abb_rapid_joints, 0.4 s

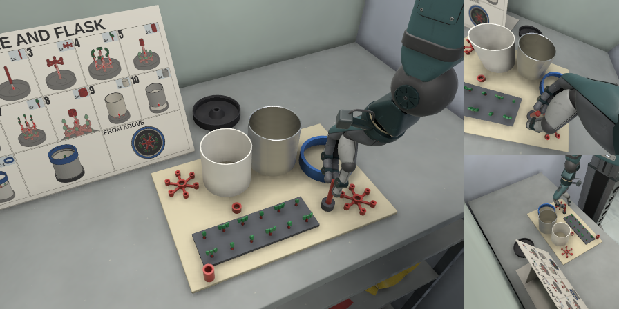R joints -8 47 136 -25 39, 418 85 72, -19 35 -92, 87 -38 -32, 17, tips 15 13 124, 20 43 118, 5 46 118. Torso joints 817. Base. Camera 131 447 573, 61 -34 -72, -50 -87 -1
MoveAbsJ [-8.3,47.5,135.6,-25.2,38.7], vmax, fine, tool0;
g_MoveTo 16.6;
Set_thumb [14.9,13.1,124.3];
Set_index [20.5,43.3,117.9];
Set_middle [4.9,46.3,117.9];
Set_torso [816.6];
Set_base [0.0,0.0,0.0];

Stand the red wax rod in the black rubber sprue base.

MoveAbsJ [-8.5,48.0,135.4,-25.5,38.8], vmax, fine, tool0;
g_MoveTo 11.7;
Set_thumb [12.9,18.1,124.3];
Set_index [20.5,43.2,117.9];
Set_middle [4.9,46.2,117.9];
Set_base [0.2,0.0,0.0];
